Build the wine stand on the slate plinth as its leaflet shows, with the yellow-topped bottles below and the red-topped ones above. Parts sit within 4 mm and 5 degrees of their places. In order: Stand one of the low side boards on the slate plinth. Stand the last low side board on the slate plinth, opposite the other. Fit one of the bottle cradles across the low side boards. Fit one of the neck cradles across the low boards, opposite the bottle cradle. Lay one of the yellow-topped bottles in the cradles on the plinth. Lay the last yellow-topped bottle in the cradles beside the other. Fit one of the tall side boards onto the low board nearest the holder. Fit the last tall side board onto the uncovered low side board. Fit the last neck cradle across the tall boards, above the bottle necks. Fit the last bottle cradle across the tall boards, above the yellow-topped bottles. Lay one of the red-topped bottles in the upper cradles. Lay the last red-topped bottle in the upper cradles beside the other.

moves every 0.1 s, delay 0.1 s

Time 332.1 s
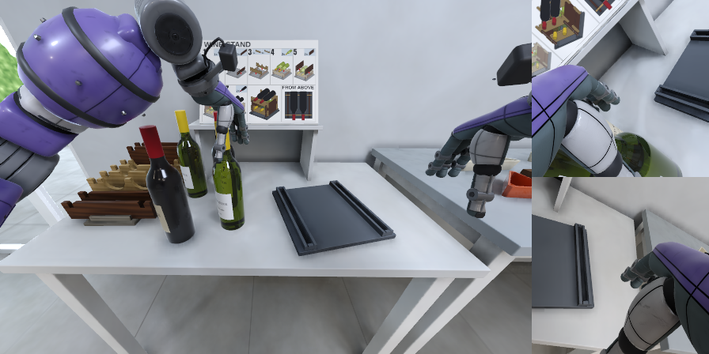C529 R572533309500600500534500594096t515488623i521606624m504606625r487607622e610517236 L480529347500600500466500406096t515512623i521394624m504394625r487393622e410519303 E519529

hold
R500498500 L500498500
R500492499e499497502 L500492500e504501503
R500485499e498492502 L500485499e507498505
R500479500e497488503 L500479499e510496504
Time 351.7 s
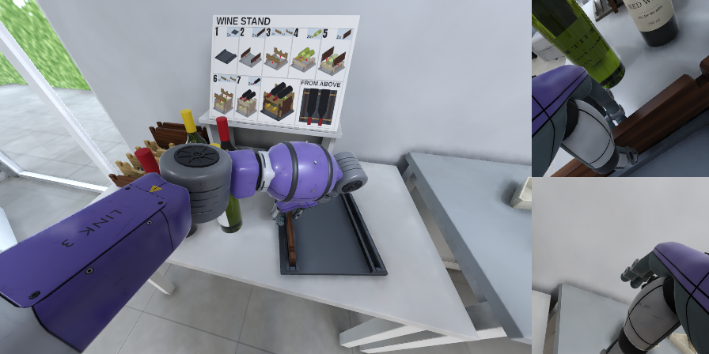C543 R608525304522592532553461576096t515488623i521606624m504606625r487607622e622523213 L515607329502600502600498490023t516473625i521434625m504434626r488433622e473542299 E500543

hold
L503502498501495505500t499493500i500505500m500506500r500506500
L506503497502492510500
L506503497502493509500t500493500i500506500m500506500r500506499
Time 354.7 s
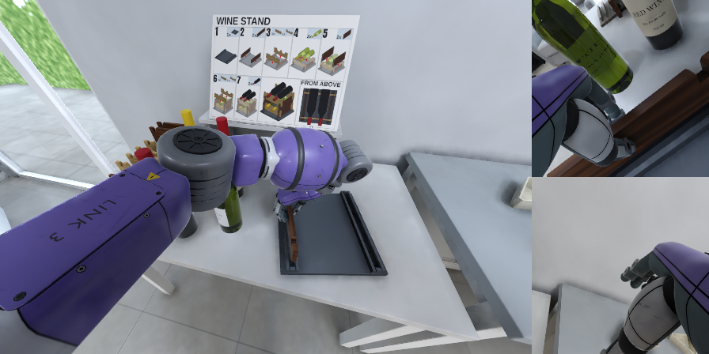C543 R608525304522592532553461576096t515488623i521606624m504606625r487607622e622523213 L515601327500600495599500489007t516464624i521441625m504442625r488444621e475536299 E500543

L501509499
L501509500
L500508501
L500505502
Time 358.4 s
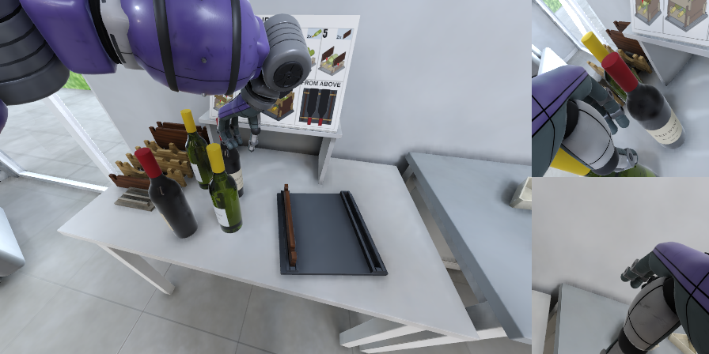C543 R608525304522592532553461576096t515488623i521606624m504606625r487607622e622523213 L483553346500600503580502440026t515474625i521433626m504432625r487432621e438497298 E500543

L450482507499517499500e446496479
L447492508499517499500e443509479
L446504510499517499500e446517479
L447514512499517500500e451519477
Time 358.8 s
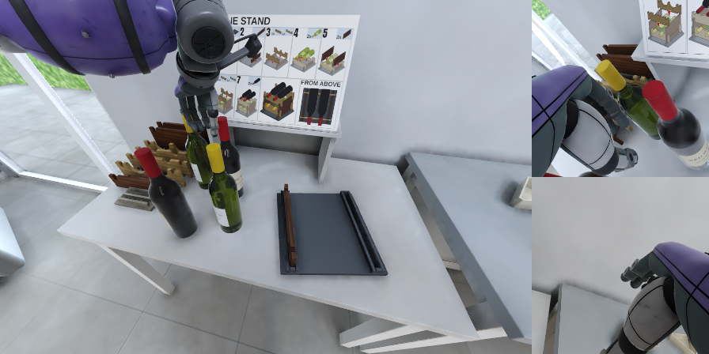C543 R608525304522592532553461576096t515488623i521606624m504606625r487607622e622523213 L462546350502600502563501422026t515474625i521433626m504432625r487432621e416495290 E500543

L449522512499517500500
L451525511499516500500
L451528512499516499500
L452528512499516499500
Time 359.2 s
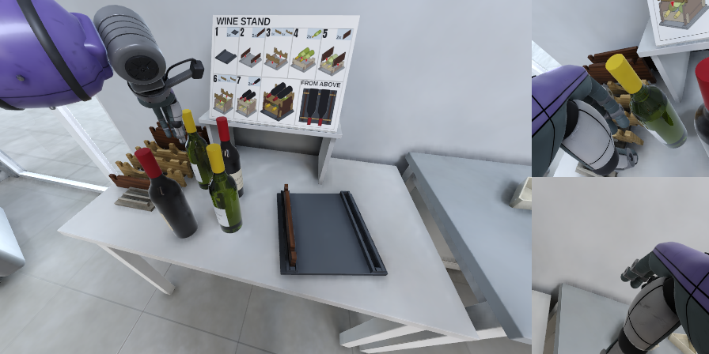C543 R608525304522592532553461576096t515488623i521606624m504606625r487607622e622523213 L441556355502600500542499409026t515474625i521433626m504432625r487432621e397504281 E500543

L453528512499515500500e477519479
L452529512500515500500e482517483
L454528511500515500500
L454528510500515500500
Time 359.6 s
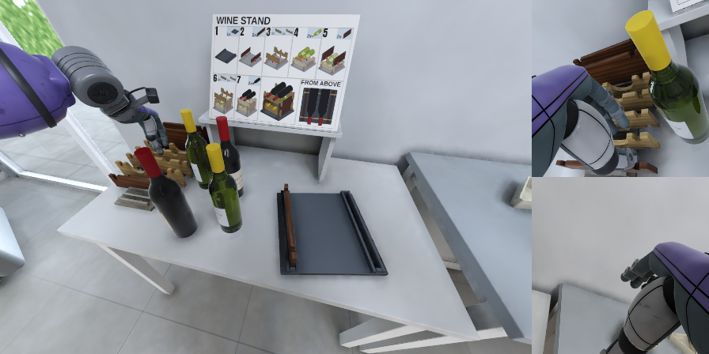C543 R608525304522592532553461576096t515488623i521606624m504606625r487607622e622523213 L422567360503600498522497402026t515474625i521433626m504432625r487432621e387513273 E500543

L457527509500514500500
L461524508501513500500
L465523507501512500500
L466523507501512501500
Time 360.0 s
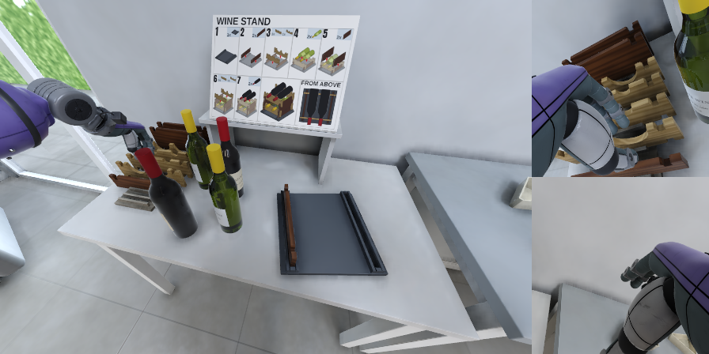C543 R608525304522592532553461576096t515488623i521606624m504606625r487607622e622523213 L405578364503600497502497400026t515474625i521433626m504432625r487432621e384520269 E500543

L468522506502511501500
L470523506502511501500
L472526505502510501500
L475528504501509502500
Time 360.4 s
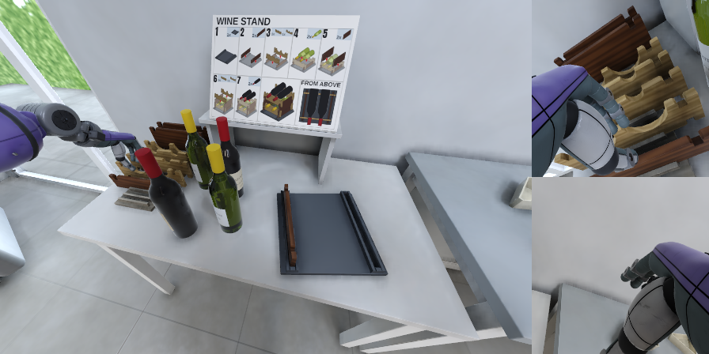C543 R608525304522592532553461576096t515488623i521606624m504606625r487607622e622523213 L391588367502600499486499401026t515474625i521433626m504432625r487432621e384526270 E500543

L482527503501506502500
L489524502501504501500e506510507
L496514501
hold
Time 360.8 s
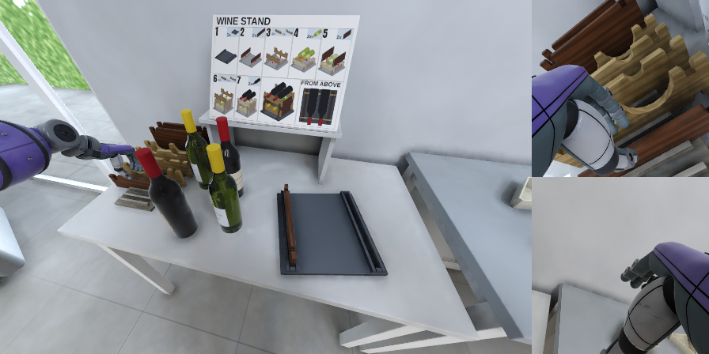C543 R608525304522592531553461576096t515488623i521606624m504606625r487607622e622523213 L385598368501600500478500402026t515474625i521433626m504432625r487432621e387532273 E500543

hold
hold
L499506499500500501500
L499511499500501501500t500495500i500503500m500503500r500502500
L499515499t500493500i500506500m500505500r500505500
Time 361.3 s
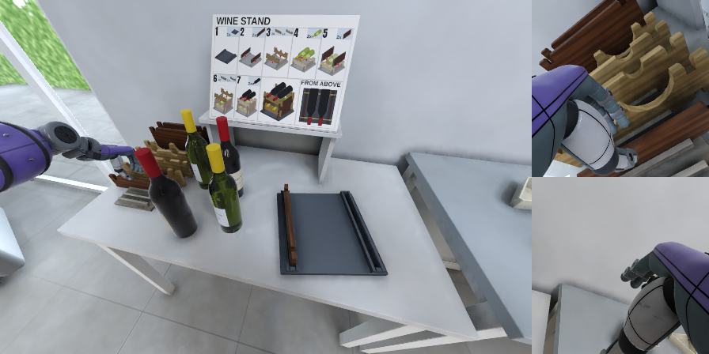C543 R608525304522592532553461576096t515488623i521606624m504606625r487607622e622523213 L385598368501600500478500402026t515474625i521433626m504432625r487432621e387533274 E500543

L500515500m500505500
L500515500t500494500i500506500m500505500r500505500
L500513500t500495500i500506500m500505500r500505500
L500508500t500495500i500506500m500505500r500505500
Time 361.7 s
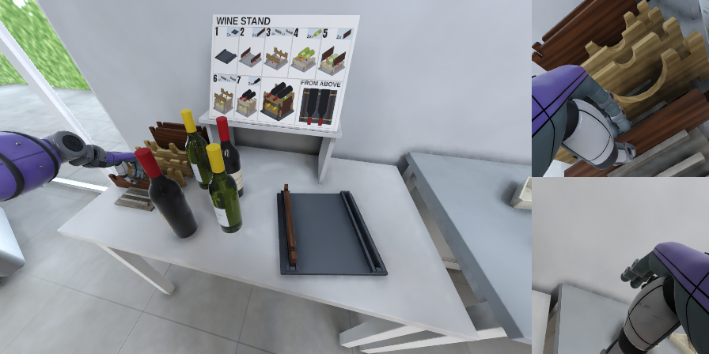C543 R608525304522592532553461576096t515488623i521606624m504606625r487607622e622523213 L384605368500600500477500403013t515467625i521439626m504438625r487437621e388536275 E500543

L500504500t500499500i500501500m500505500r500505500
L500502500t500495498i499504498m500501499r500507500
L500503500t501487495i499507497m500501498r500501500
Lt502481493i499510496m501503498r500503499
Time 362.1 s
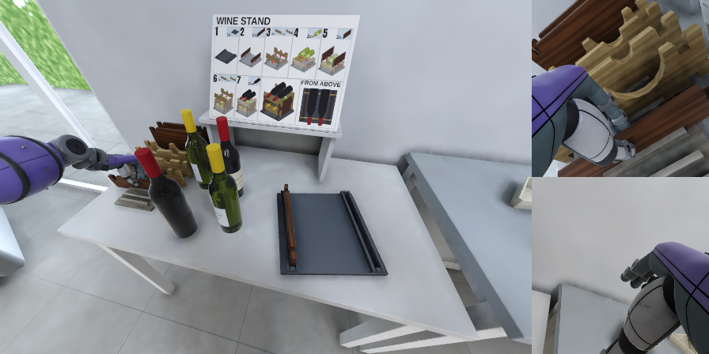C543 R608525304522592532553461576096t515488623i521606624m504606625r487607622e622523213 L384607368500600500478500403009t515466625i521442626m504442626r487443622e389537275 E500543

Lt502480493i500510497r501504498
Lt502482494m500504499
hold
L500499499i499511496
L500491499
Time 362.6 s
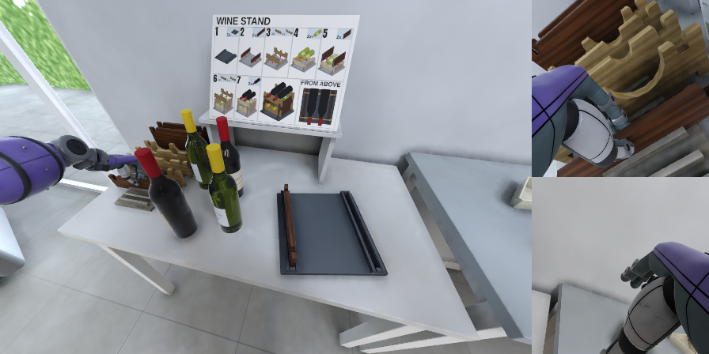C543 R608525304522592532553461576096t515488623i521606624m504606625r487607622e622523213 L384607368500600500477500403007t515464624i522442626m504442625r487442622e389538275 E500543

L501480499
L507469497
L515463492500501500500
L527461488500503500500
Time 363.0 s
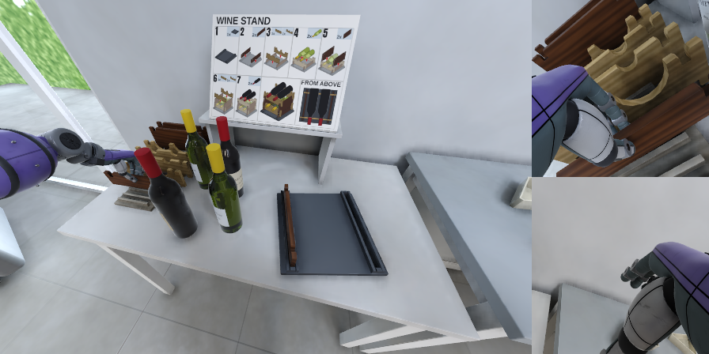C543 R608525304522592532553461576096t515488623i521606624m504606625r487607622e622523213 L385601367500600500478500403007t515464625i521442626m504442625r488443622e386534273 E500543

L535461484500504499500
L540463484500504499500
L543462486501503499500
L543463490
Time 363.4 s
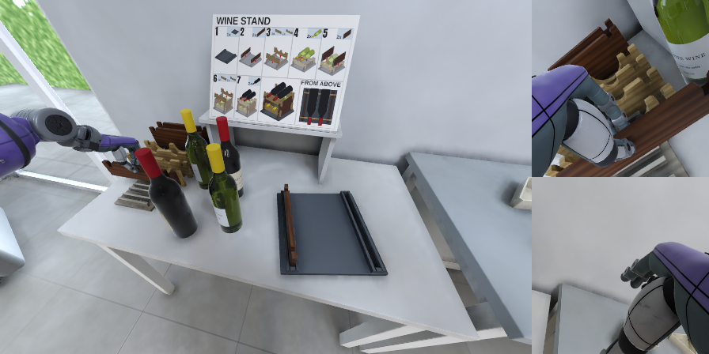C543 R608525304522592532553461576096t515488623i521606624m504606625r487607622e622523213 L398585361500600501473501404007t516464625i521442626m504442625r488443622e381526265 E500543

L544462494500501499500
L545462497500501499500
L545464498501501499500
L546465499501501499500
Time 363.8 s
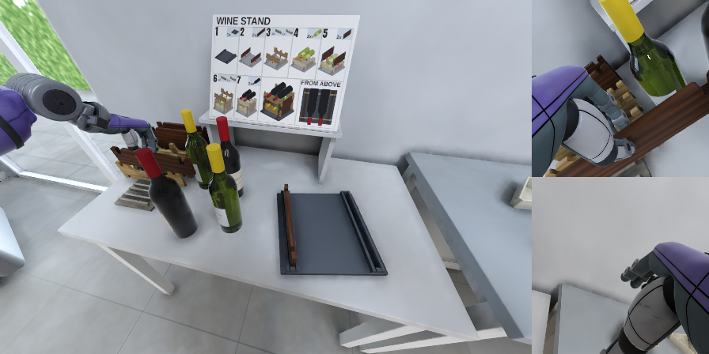C543 R608525304522592532553461576096t515488623i521606624m504606625r487607622e622523213 L416570358501600502471502404007t516464625i521442626m504442625r488443622e381521265 E500543

L547466498500502499500
L548469497500504499500
L549471495500505499500
L551473493500506499500
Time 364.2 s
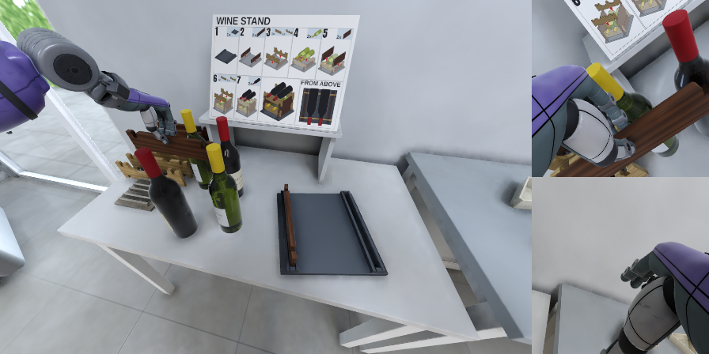C543 R608525304522592531553461576096t515488623i521606624m504606625r487607622e622523213 L435556357502600503469503405007t516464625i521442626m504442625r488443622e385516271 E500543

L552476490499507500500
L553479487499508500500
L552481484499509500500
L552486480499509500500
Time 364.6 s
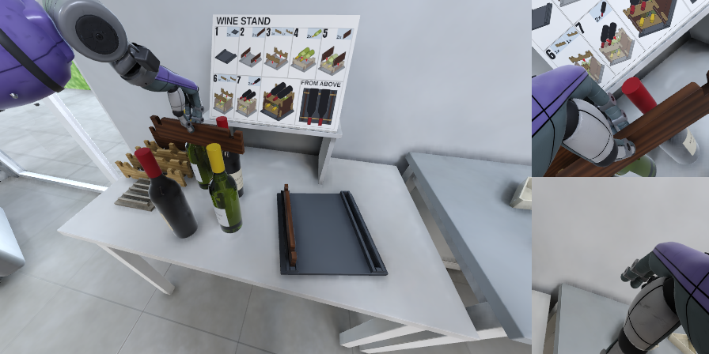C543 R608525304522592531553461576096t515488623i521606624m504606625r487607622e622523213 L457546353502600502460503408007t516464625i521442626m504442625r488443622e392511278 E500543

L551490477499510500500
L550495474499511500500
L550499471499512500500
L549505470499514500500t500482493
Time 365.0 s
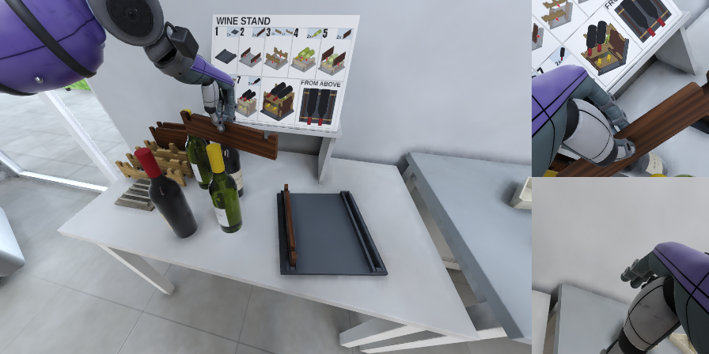C543 R608525304522592531553461576096t515488623i521606624m504606625r487607622e622523213 L478541343502600501447501415007t516464625i521442626m504442625r488443622e400508284 E500543

L547509471499517500500
L542511476499519500500
L536512481500520500500
L531512488501520500500
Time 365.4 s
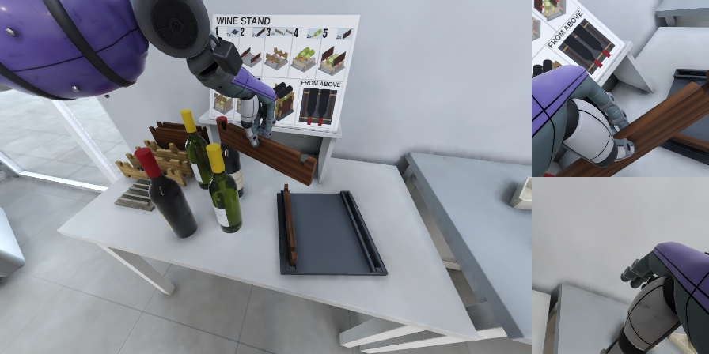C543 R608525304522592531553461576096t515488623i521606624m504606625r487607622e622523213 L497545331501600499429500429007t516464624i521442626m504442625r488443622e408508291 E500543

L529512493501519500500
L529514497501519501500
L531516499501518501500
L529516501500513500500
